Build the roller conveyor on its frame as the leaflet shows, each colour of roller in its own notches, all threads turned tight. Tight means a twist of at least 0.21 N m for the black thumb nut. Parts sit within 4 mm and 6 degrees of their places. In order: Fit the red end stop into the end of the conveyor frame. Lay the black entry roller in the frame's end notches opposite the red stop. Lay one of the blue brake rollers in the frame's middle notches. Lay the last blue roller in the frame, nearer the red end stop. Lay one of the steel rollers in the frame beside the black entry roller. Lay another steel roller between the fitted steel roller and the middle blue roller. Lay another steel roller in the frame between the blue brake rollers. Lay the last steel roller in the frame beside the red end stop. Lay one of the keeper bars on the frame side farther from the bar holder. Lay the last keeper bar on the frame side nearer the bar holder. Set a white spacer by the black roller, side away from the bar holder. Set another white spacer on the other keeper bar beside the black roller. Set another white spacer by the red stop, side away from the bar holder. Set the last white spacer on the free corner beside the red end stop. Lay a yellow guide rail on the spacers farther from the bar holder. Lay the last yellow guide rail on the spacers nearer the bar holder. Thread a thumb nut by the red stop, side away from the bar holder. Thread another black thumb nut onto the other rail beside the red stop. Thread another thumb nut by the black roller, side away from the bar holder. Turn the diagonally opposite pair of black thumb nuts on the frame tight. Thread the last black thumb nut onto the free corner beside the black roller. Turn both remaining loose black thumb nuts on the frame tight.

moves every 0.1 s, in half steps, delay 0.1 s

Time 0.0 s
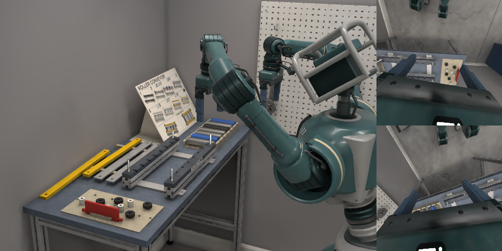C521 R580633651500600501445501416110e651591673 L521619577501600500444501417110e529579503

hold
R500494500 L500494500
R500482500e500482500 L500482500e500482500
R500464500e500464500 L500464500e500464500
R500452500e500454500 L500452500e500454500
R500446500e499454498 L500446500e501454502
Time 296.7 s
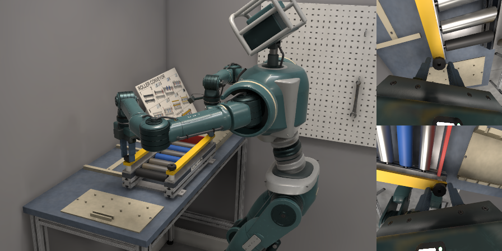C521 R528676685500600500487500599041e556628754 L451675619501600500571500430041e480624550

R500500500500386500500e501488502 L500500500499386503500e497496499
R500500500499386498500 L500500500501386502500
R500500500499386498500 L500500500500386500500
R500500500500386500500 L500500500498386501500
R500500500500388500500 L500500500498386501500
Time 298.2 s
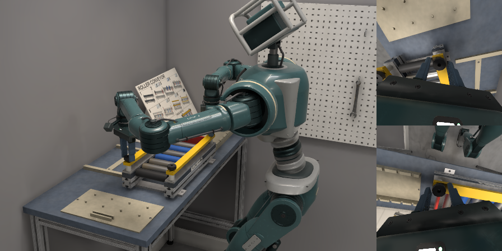C521 R528676685500600500522500403041e556623755 L451675619503600499423503564041e480627551

R500500500500386500500 L500500500498386501500
R500500500500394500500 L500500500498394501500
R500500500500434500500 L500500500498434501500
R500500500500474500500 L502500499500474500500
hold
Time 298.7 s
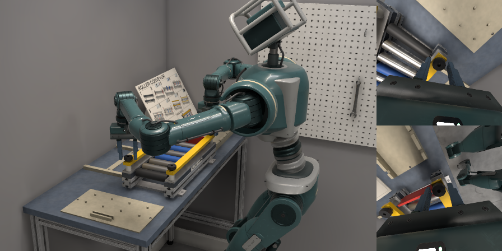C521 R528676685500600500581500441041e556622755 L451675619503600500400503497041e480627551

L500500500
R500500500500502500460 L500500500500500500460
hold
hold
hold
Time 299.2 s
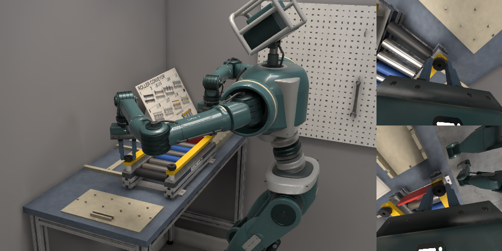C521 R528676685500600500581500441030e556622755 L451675619503600500400503497029e480628551

R500500500500508500500 L500500500500508500500
R500500500500546500500e501498502 L500500500502548499500
R500500500500588500500 L500500500502588499500
R502500499500608500500 L500500500502598499500
R502500499500612500500 L500500500502590499500
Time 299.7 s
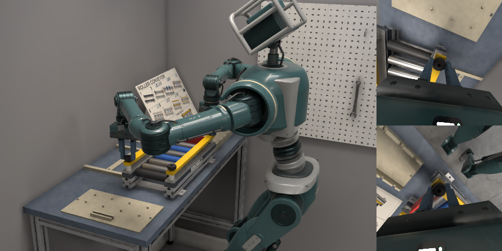C521 R528676685500600500549500413030e556622755 L451675619502600500408502538029e480627551

R502500499500614500500e501502502 L502500499504584498500
R502500499500614500500 L502500499504584498500
R502500499500614500500 L502500499501586497500e499492498
R502500499500614500500 L502500499501578497500
R502500499500614500500 L502500499501550497500
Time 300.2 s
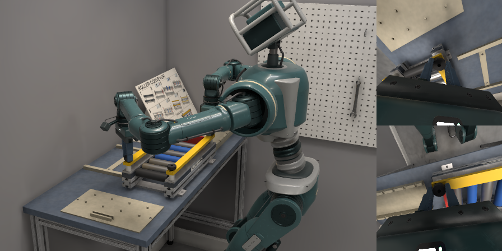C521 R528676685500600500441500419030e556624755 L451675619502600500467501594029e480626550

R502500499500614500500
R502500499500614500500
R502500499500610500500e499502498 L502500499500500500500
R502500499500588500500
R502500499500566500500
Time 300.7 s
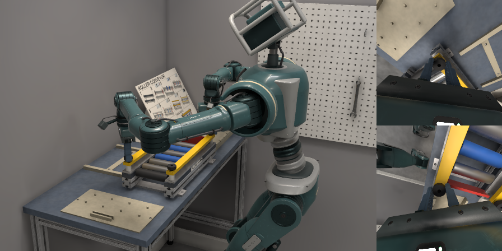C521 R528676685500600500400500503030e556625755 L451675619502600500476500597029e480626550

R502500499500554500500
R500500500500552500500
R500500500499554498500
R500500500499552498500
R500500500500540500500
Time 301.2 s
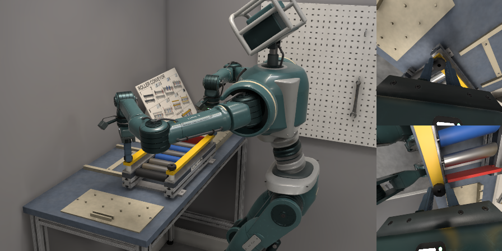C521 R528676685500600500413500548029e556627755 L451675619503600500476500597029e480626550

R500500500500496500500 L500500500500500500500
hold
hold
hold
hold
L500500500500546500500
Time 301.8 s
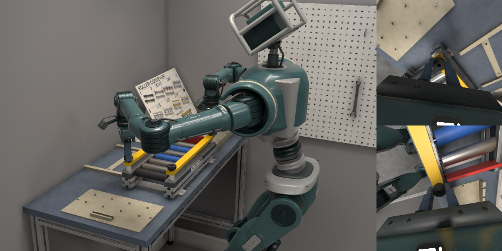C521 R528676685500600500412500548029e556627755 L451675619503600500476500597029e480626550

L500500500502592499500
L500500500502612499500
L500500500504608500500
L500500500504588500500
L500500500504566498500
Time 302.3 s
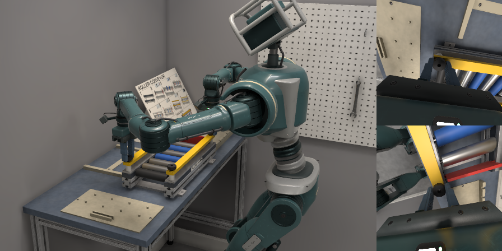C521 R528676685500600500412500548029e556627755 L451675619502600499559499581029e479626551

L499500498504554498500
L499500498504552498500
L499500498504552498500
L499500498504552498500
L499500498504552498500
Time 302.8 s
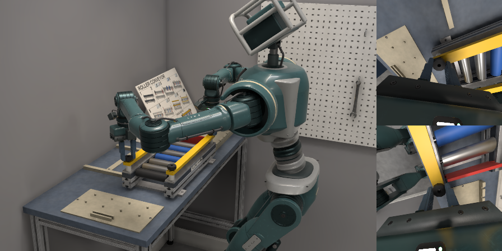C521 R528676685500600500412500547029e556627755 L451675619502600499590499543029e479626551

L499500498504552498500
L499500498504552498500
L499500498504552498500
L499500498503550496500
L499500498503552496500e502492495
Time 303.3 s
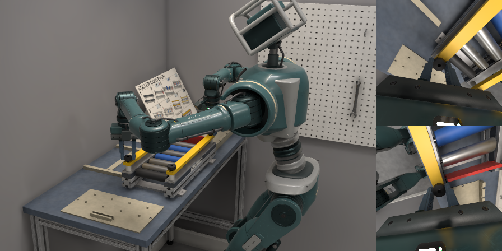C521 R528676685500600500412500547029e556627755 L451675619502600500600498497029e480626550

L499500498501552497500
L499500498501550497500
L499500498501538497500
L499500498501526497500
R500500500500500500500 L500500500500494500500
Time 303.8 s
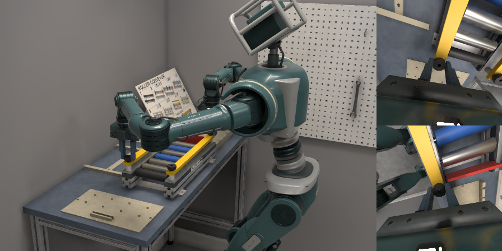C521 R528676685500600500412500547029e556627755 L451675619502600500592498461029e480625550

hold
hold
hold
hold
R500500500500500500540 L500500500500498500540
R500500500500500500540 L500500500500498500540
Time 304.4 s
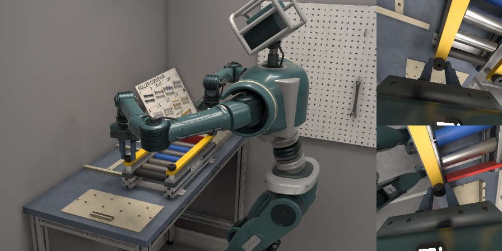C521 R528676685500600500412500547032e556627755 L451675619502600500594498466032e480625550

R500500500500500500538 L500500500500498500538
hold
hold
hold
hold
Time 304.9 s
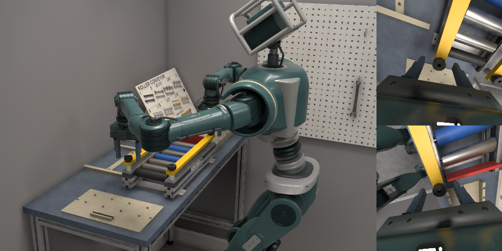C521 R528676685500600500412500547070e556627755 L451675619502600500594498467070e480625550

hold
R500496500 L500496500
R500476500 L500476500
R496452502 L502452499
R489432504500498500500 L511432494
R480424509 L520422491
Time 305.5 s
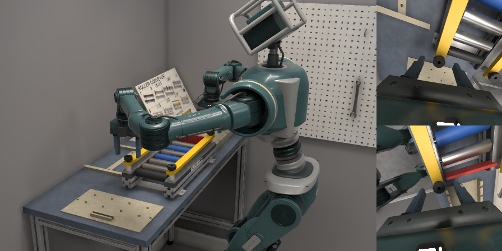C521 R527669685500600500412500547070e555622755 L451668619502600501594498466070e479622550

R473428513 L527428487
R471442514 L531442485
R476460511e496470497 L525460488e504488491
R483474507e500472500 L516474491e501486493
R491486505e502476499 L509486495
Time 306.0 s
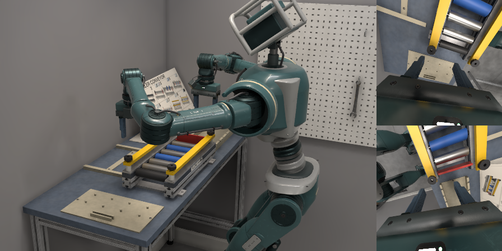C521 R521655688500600500412500547070e554615754 L458653616502600500594499466070e481617547

R495494503e502482499 L504494500
Re503488501 L503498501
hold
hold
hold
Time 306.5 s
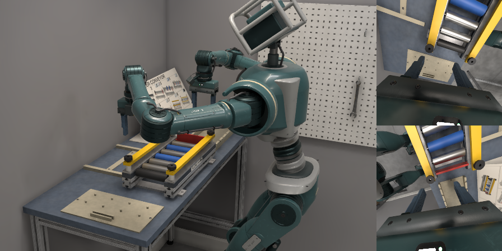C521 R520653689500600500412500547070e555611754 L459651616502600500594498466070e481616547

hold
hold
hold
hold
hold
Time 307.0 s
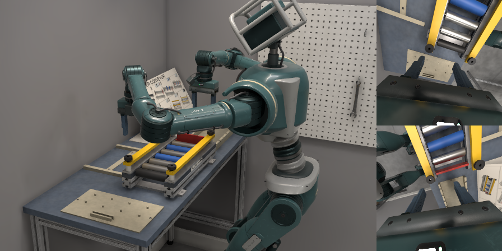C521 R520653689500600500412500547070e555611754 L459651616502600500594498466070e481616547

hold
hold
hold
hold
hold
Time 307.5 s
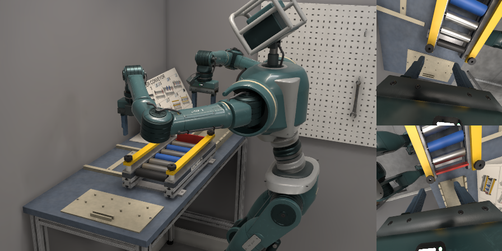C521 R520653689500600500412500547070e555611754 L459651616502600500594498466070e481616547

done
